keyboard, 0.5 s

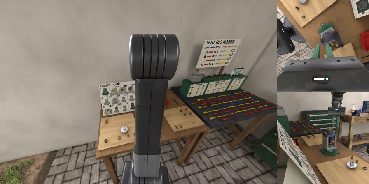R 100 494 524, 0 100 0, 22 0 98, 19. Base. Camera 700, 0 55 84, 100 0 0

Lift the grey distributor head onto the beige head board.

> d16 r2 w28 e47 z77
